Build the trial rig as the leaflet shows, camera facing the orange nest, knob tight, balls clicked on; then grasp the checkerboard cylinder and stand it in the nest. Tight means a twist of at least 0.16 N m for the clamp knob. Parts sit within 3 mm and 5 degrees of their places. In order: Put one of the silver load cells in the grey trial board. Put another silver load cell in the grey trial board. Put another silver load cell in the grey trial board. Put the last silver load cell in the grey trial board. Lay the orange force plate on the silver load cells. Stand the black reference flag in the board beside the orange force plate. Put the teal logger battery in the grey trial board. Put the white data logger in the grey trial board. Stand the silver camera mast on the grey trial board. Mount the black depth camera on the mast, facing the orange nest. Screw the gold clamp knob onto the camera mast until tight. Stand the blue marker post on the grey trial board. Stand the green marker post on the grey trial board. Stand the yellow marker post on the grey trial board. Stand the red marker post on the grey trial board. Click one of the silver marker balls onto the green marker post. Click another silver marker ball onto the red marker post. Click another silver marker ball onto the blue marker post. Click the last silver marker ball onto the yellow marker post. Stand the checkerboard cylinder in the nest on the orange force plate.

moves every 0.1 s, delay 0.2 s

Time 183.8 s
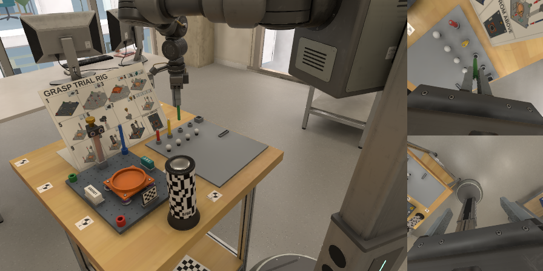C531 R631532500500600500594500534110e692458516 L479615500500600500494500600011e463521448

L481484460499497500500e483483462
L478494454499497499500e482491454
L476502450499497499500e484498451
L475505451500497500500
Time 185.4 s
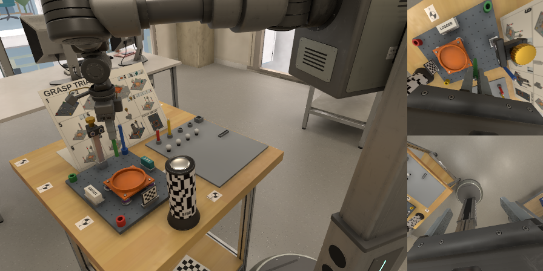C531 R631532500500600500594500534110e692458516 L433612428501600500476500597011e452517378

L448507484499497501500
L449509494499497501500
L455511504500497501500
L463513510500498501500
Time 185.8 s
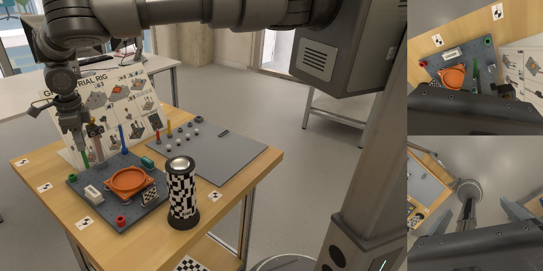C531 R631532500500600500594500534110e692458516 L412615419501600500471500596011e452517380

L477515510
L490515506
L498511503500499500500
L500506501
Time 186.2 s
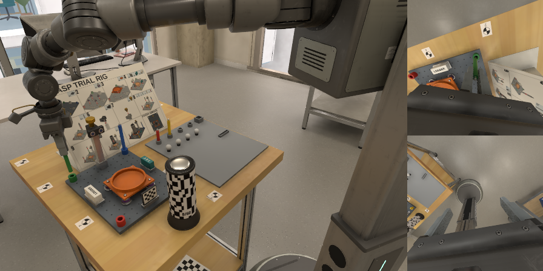C531 R631532501500600500594500534110e692458516 L399621422500600500469500595011e450522398

L500502500
hold
hold
hold
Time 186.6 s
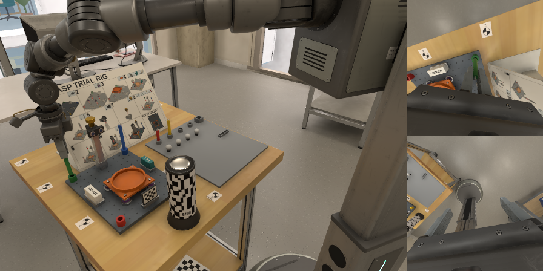C531 R631532500500600500594500534110e692458516 L398623422500600500468500595011e450525401

hold
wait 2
L501500501
hold
hold
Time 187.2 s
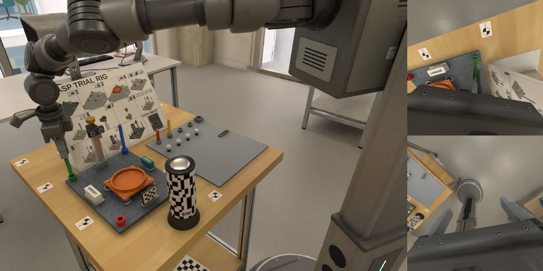C531 R631532500500600500594500534110e692458516 L398623422500600500468500595011e450525401

hold
L500503499
L500506499
L500506500
L500504501
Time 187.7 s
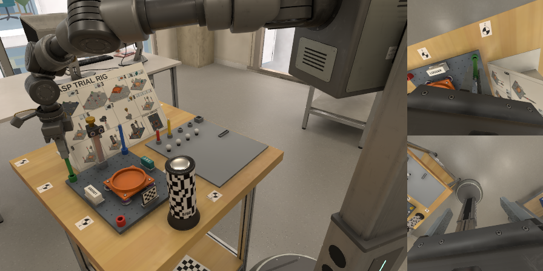C531 R631532500500600500594500534110e692458516 L398624422500600500468500595011e450525401

hold
hold
L500500500
hold
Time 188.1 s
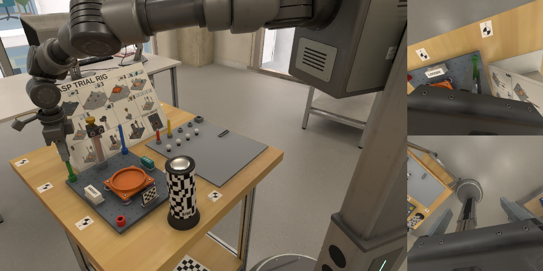C531 R631532500500600500594500534110e692458516 L398626422500600500468500595011e450526402

hold
L500503500e501498500
L500507500
L501509501
L500508500
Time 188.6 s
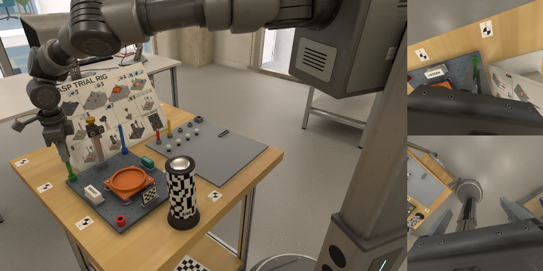C531 R631532500500600500594500534110e692458516 L398627422500600500468500595011e450526403

L500506500
hold
L501502501
hold
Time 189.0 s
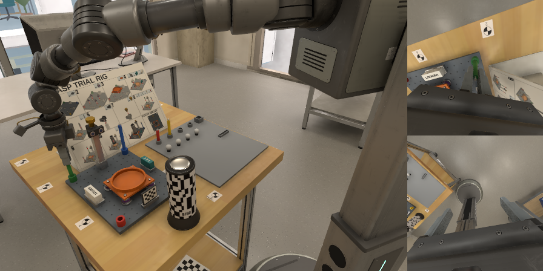C531 R631532500500600500594500534110e692458516 L398630422500600500468500595011e450528404

hold
L500502501500500500514
L500502501500500500513
hold
hold
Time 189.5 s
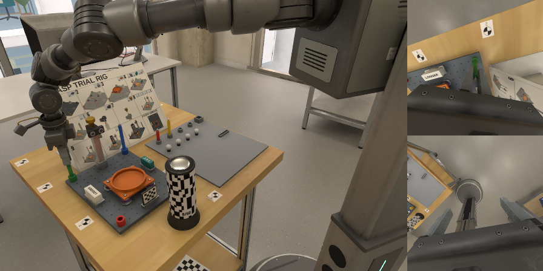C531 R631532500500600500594500534110e692458516 L398630422500600499467500595011e450528404

hold
hold
L501499499
hold
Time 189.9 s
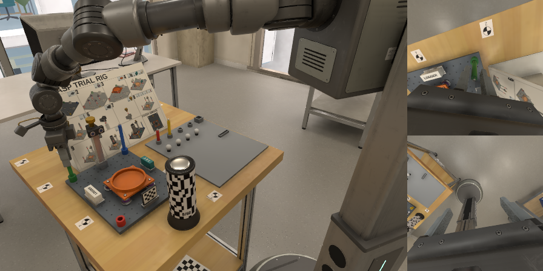C531 R631532500500600500594500534110e692458516 L398630422500600500468500595024e451529404

hold
hold
hold
hold
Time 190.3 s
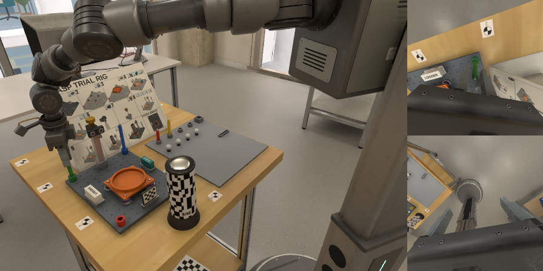C531 R631532500500600500594500534110e692458516 L398630422500600500468500595024e451528404

L500500500
hold
hold
L500492500
L500483500
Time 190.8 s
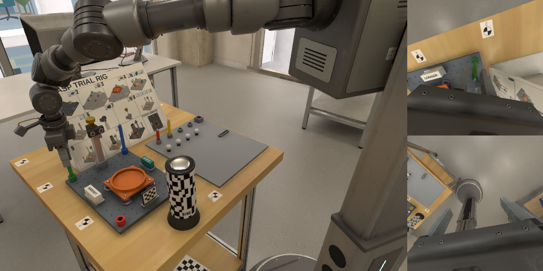C531 R631532500500600500594500534110e692458516 L398630422500600500468500595024e451529404

L500468499
L502457498
L508454495
L516459492
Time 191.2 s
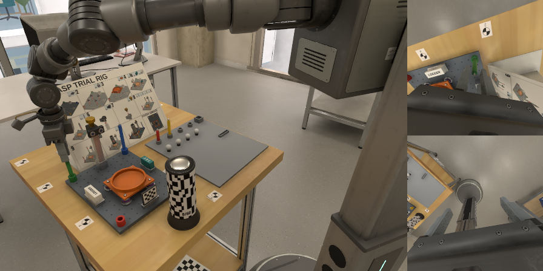C531 R631532500500600500594500534110e692458516 L398621422500600500468500595024e450521398

L525469490
L533480491500501499510
L541493497
L546501505
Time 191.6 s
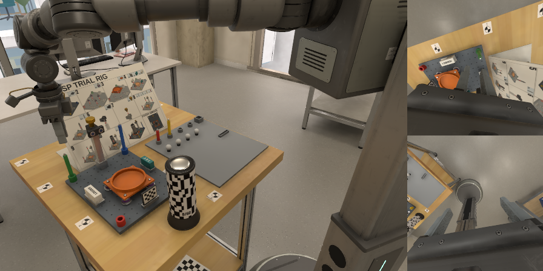C531 R631532500500600500594500534110e692458516 L404606420499600500468500595024e450516386

L548506515
L547509523
L543510531
L540510536
